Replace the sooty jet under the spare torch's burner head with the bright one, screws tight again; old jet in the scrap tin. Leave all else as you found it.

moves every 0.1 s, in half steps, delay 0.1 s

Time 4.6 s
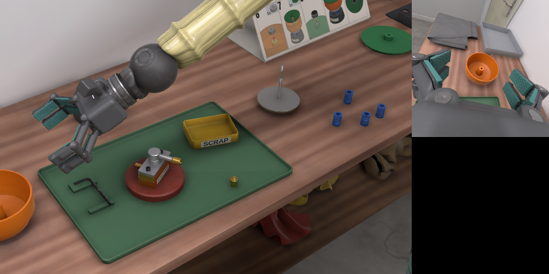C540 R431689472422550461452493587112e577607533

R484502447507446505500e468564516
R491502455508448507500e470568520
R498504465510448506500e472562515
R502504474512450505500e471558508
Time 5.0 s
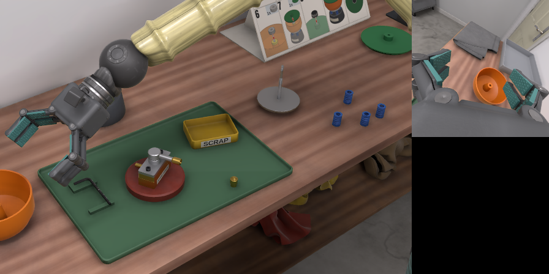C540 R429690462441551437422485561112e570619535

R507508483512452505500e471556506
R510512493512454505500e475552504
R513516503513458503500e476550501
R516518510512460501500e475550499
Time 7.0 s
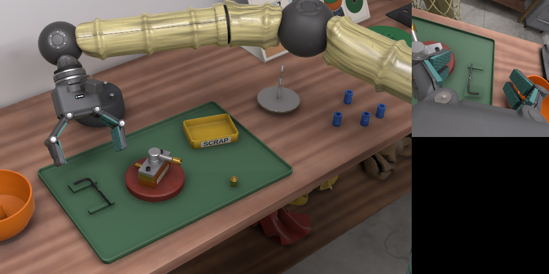C540 R450712493531571437413494451112e552663534

R515512524503490492500e494518492
R513510520502492495500e495512496
R511506517503494496500e497510499
R507502514503494496500e497510495
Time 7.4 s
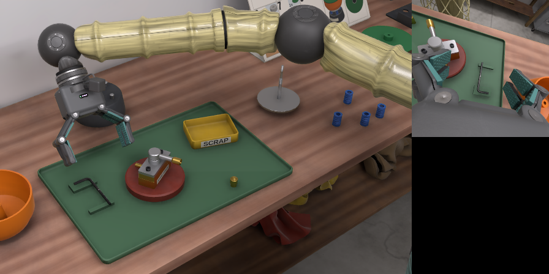C540 R453714497538571440416499446112e552666533

R505502509
R504504503501498497500
R503500501
hold
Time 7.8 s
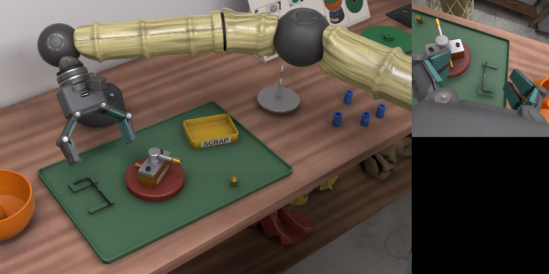C540 R454715499540570441417500444112e551667532

hold
hold
hold
hold
hold
R499498498
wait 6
R498506496500500500460
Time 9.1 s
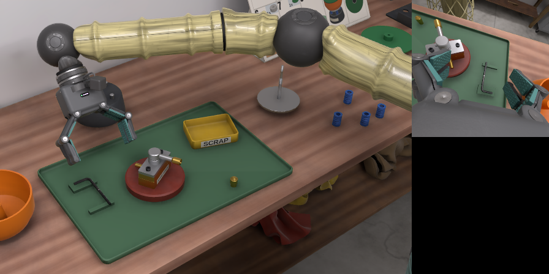C540 R454714499540570441417500444112e551667532

R495514494500500500460
R488524490500498500460
R484530486500498500460
R483534484500498500460
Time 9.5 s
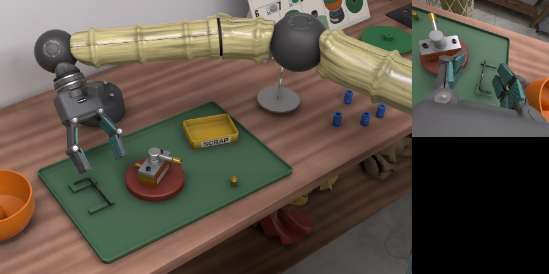C540 R451719497541570442418500443056e548669528

R486536487501500502463
R491536491501500502500
R495534496
R496526497
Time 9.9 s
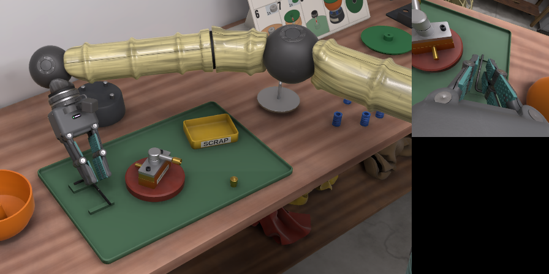C540 R449727495540571442418500443019e546673525

R499516498
Re500510500
hold
hold
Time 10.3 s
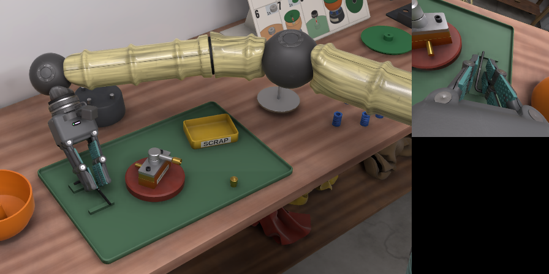C540 R449729495540571442418500443019e545675525

hold
R500498500500500500482
hold
hold
R499500498
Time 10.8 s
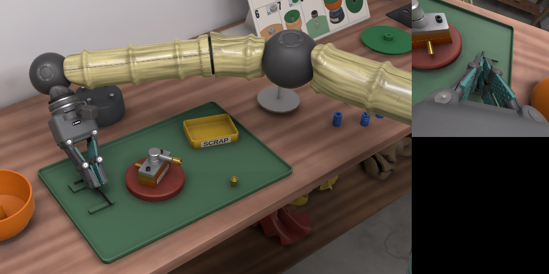C540 R449729495540571442418500443005e545675525

hold
hold
hold
R502490499
R502478499504500503500
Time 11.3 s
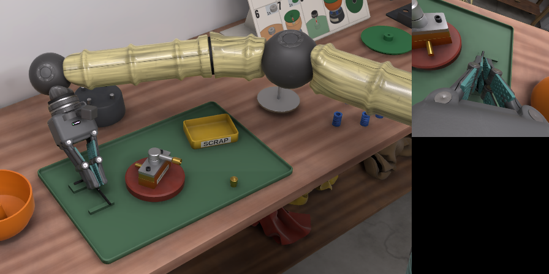C540 R449729494540571442418500443005e545674525

R506456499512500510500e520460530
R513436498522500516500e534432545
R521426498533500526500e553400558
R529430494542500533500e561386558
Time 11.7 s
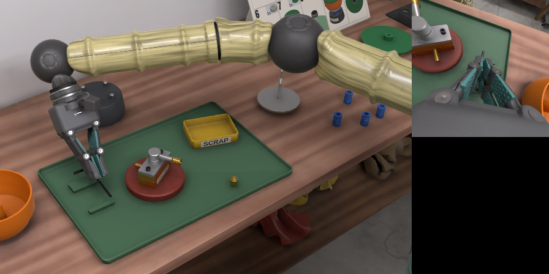C540 R451718494534581451418500443005e553660533

R534434496545500535500e569380550
R538442496547500534500e567382535
R543450496547500534500e566386524
R545460495547498534500e563392513
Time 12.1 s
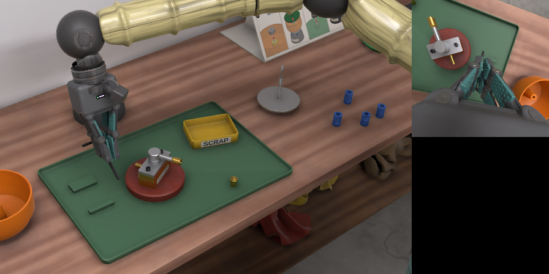C540 R458705493510598484418499443005e568634542

R547468496547498534500e559396501
R547476496547500534500e552400487
R546484494547500534500e544406475
R544490493546500533500e530412462
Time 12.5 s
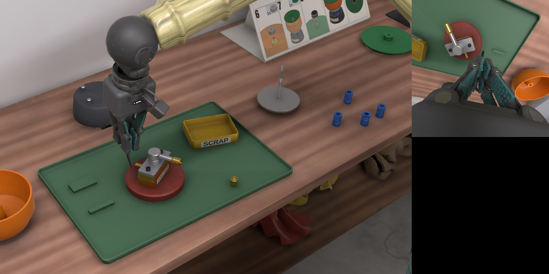C540 R468699492484597520419498442005e579612539

R541498492546500533500e516422452
R537506492545500531500e501436445
R529514494535500525500e490460454
R519518497524500517500
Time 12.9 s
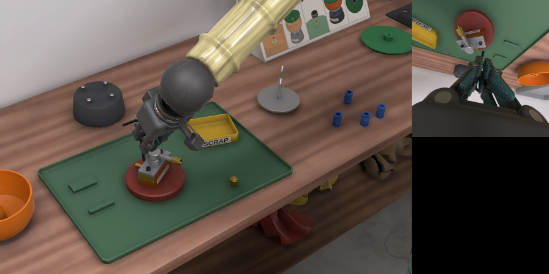C540 R477699490462578550419499441005e581599529

R509516500514500509500
R504514500
hold
hold
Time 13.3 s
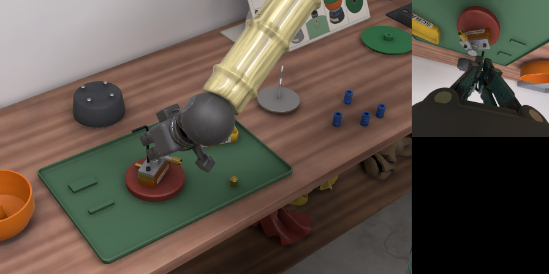C540 R479703490458571557419499441005e579598527

hold
hold
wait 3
R500506500
R498512501500498500500
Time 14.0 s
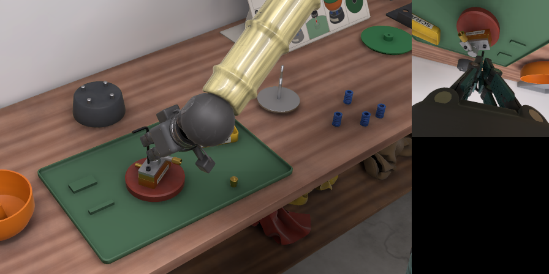C540 R479703491458571556419499441005e578598527

R498514501
R500512500
R500510500
R500508500
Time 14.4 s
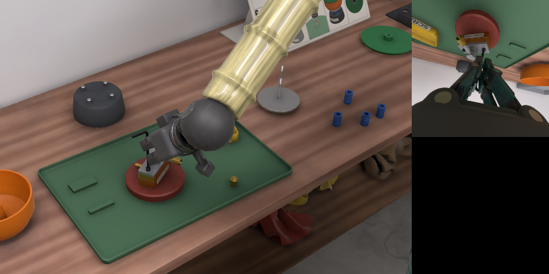C540 R479706491457571556420499440005e577599527

R500508500
R500508500
hold
R500504500499500498500
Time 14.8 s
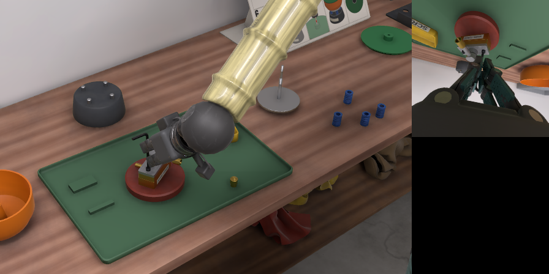C540 R479707491457571556420499440005e577599527

hold
hold
R500500500500500500500
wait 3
R500500500500500500540
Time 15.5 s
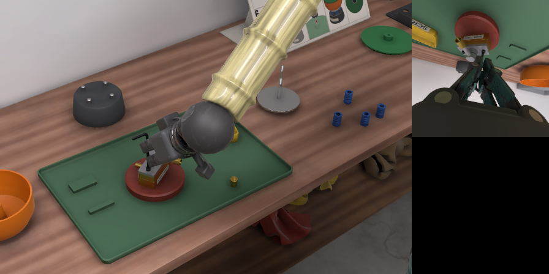C540 R479707491457571556420499440005e577599527

R500500500500500500540
R500500500500500500540
R500500500500500500540
R499500498500500500540
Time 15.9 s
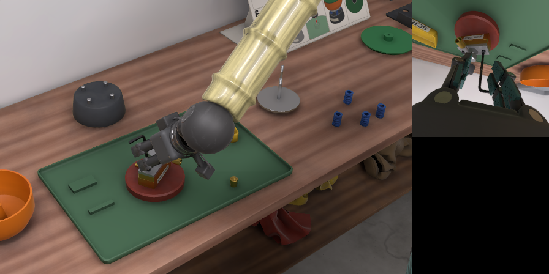C540 R479707491457571556420499440059e577599527

R499500498500500500540
R500500500500500500540
R500498500500500500518
hold
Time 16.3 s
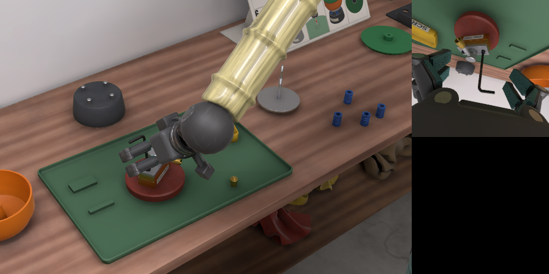C540 R479707491457571556420499440112e577599527

hold
R500500500501498497500
R499500498500492491500
R497498499500484482500
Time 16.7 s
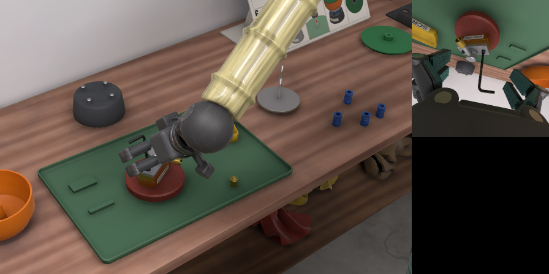C540 R479707491458572555422502438112e577599527

R494494501501474470500
R492490502500466462500e512504514
R489488501500458457500e511510521
R490488503498454456500e507516523
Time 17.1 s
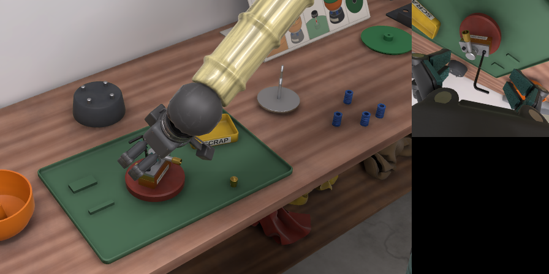C540 R477705491467582546442521421112e579600529

R492486502497454459500e506520524
R491488500495452460500e502526526
R489488501493450461500e498532526
R490486503492450463500e495534525
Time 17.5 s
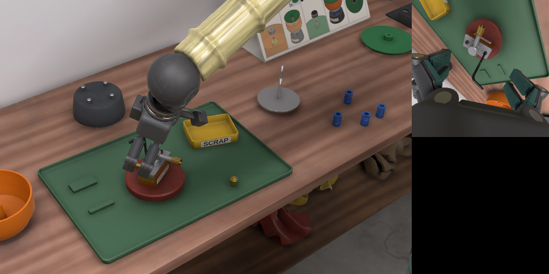C540 R475702491480592532483529406112e580605535

R492488502489448465500e492538524
R489486501488448468500e491540522
R489488501484446470500e488544520
R491488500484448472500e486544516
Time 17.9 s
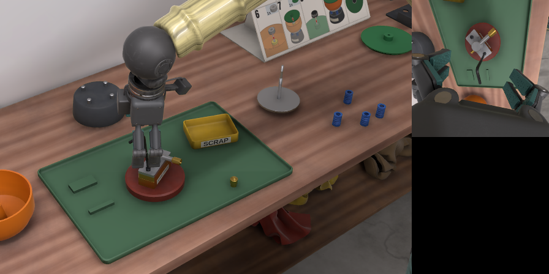C540 R473699492494598517527518406112e578614540

R492488502485450474500e484542513
R494490501485456480500e484534508
R495494498488470486500e487526505
R497496499494482492460
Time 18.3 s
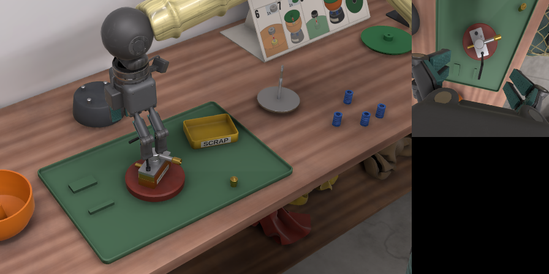C540 R472697492506600506557502418112e575622542

R498498501498492496460
R500498500500498500460
R500500500500500500460
R500500500500502500461
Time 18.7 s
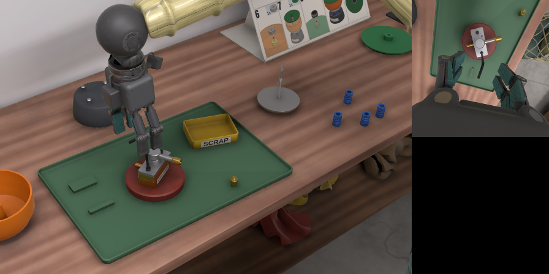C540 R471697492507600505561500420059e574622542

hold
hold
hold
hold
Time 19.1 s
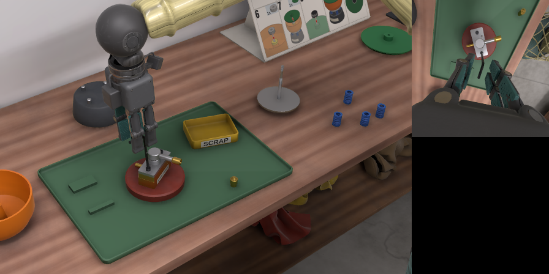C540 R471697492507600505560500420034e574622542

hold
R502502499
R502504499501498502500
R502506499
R504504498
R502502499502500499500
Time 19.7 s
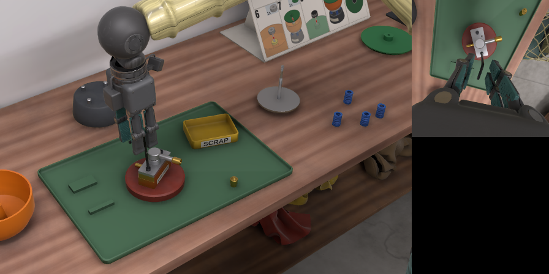C540 R472698492506600505561500420034e575622542

hold
hold
R500500500500500500466
hold
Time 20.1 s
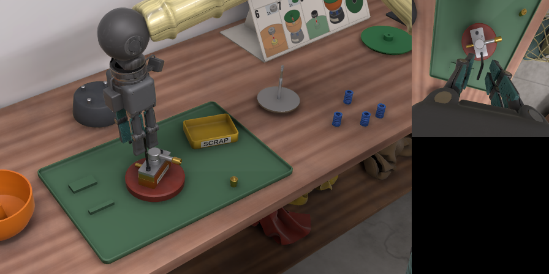C540 R472698492507600506561501420032e574622542

hold
hold
hold
hold
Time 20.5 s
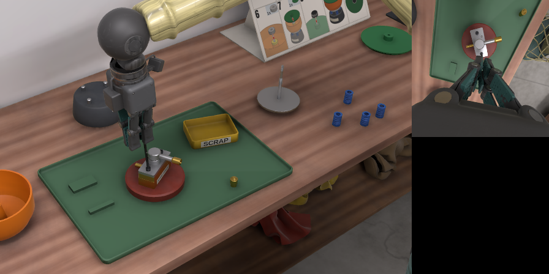C540 R472698492507600506560501420004e574622542

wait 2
R506500504495500507500
R511500508489500513500
R509502509489500510500
R504506503496498502500
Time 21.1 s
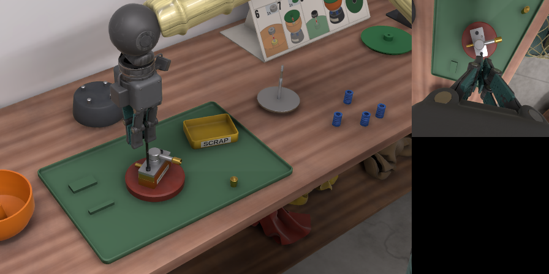C540 R474698493499600500560500420004e580623547

R499506498502488499500e496510502
R500506496502478499500
R504506498500470500500
R504506498498466501500
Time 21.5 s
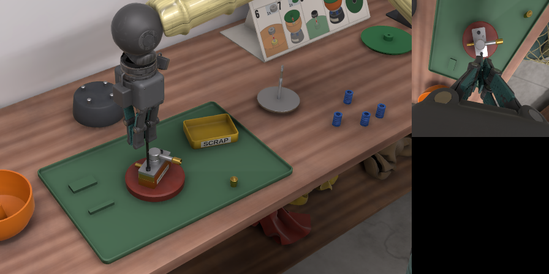C540 R474698493500600501571501430004e580624547

R501506497499470498500e497518508
R501506497501478497500
R502506499500488500500
hold
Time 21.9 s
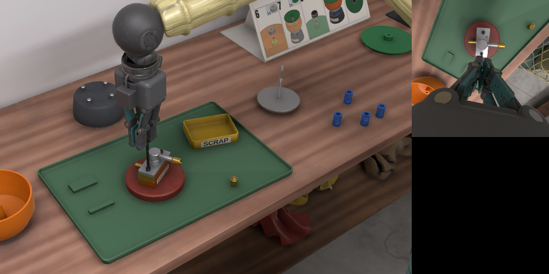C540 R474698492500600501582501442004e580626548

R500506500
hold
R499506498501496497500
R502506499500474500500
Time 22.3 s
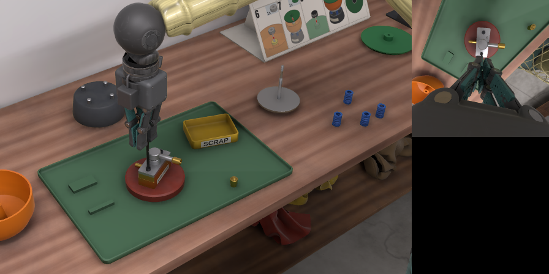C540 R474698492500600501582501443004e580626548

R504504498500450500500e500518509
R506504499500424500500
R508504498500404500500e501530515
R509504500500396500500e502536517
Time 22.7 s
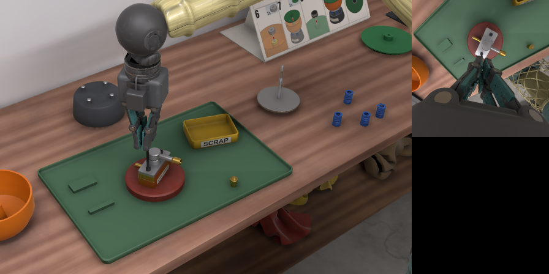C540 R476698492499600501600501493004e580631551

R510504502500394500500e504534516
R509504504500394500500e506532517
R507504505500394500500e503530514
R506504508500394500500e503530514
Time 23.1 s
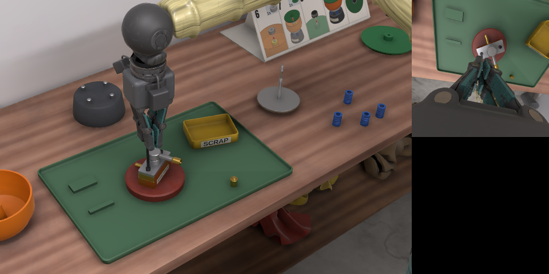C540 R478698493499600500575500566004e581637554

R505504509500396500500e505528513
R503504510500398500500e504528512
R500504509500398500500e503526510
R498504510500400500500e499524507
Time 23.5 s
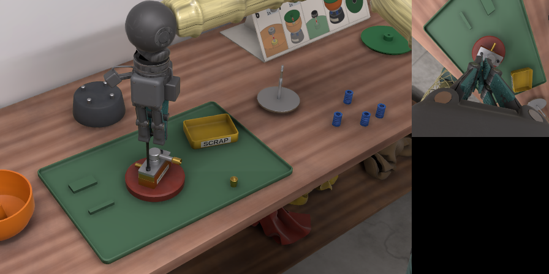C540 R479698495500600500508500600004e582642557

R497504508500414500500e498522505
R496504506500432500500
R497504504500458500500
hold
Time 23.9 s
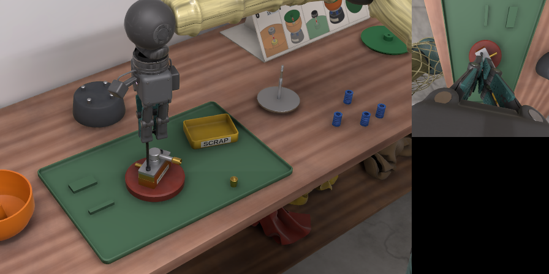C540 R478698496500600499459501591004e582645557

R499504498501496502500
hold
hold
R497498499
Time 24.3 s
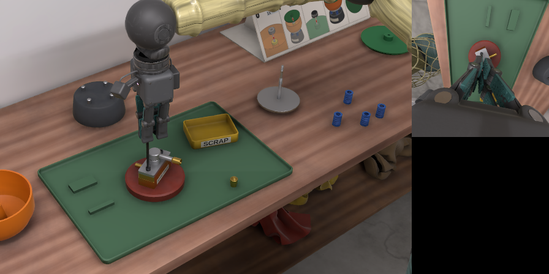C540 R479698496500600500457500590004e582645557

R499492498500502500500e500502500
R501488497500518500500e499496498
R502492495500542500500e502492499
R501492493500568500500e500482496
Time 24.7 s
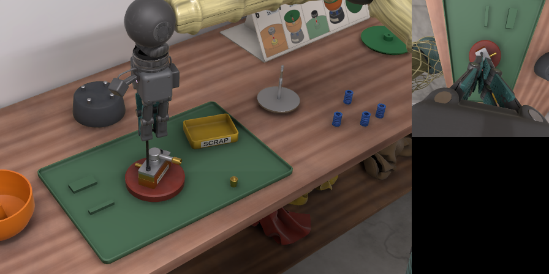C540 R479696496500600499472500596004e582644557

R500494491500590500500e501474493
R499492489500598500500e500472491
R498492487500600500500e499472489
R495492491500602500500e498470487
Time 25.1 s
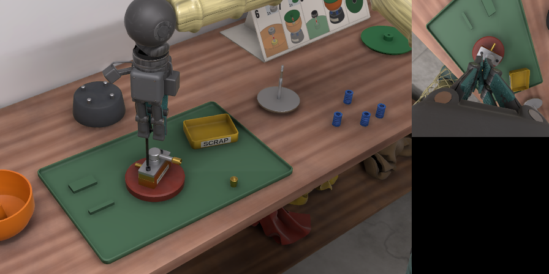C540 R478695494499600500541500591004e582638555

R494494492500602500500e498470487
R492492493500602500500e497468486
R492492493500604500500e496468484
R490492494500606500500e495468482
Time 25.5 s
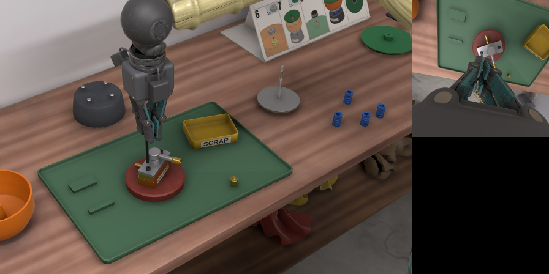C540 R477693492499600500593500536004e581632552

R490492498500606500500e495466482
R489490501500606500500e497466481
R490490503500606500500e497466481
R491492505500606500500e499464480
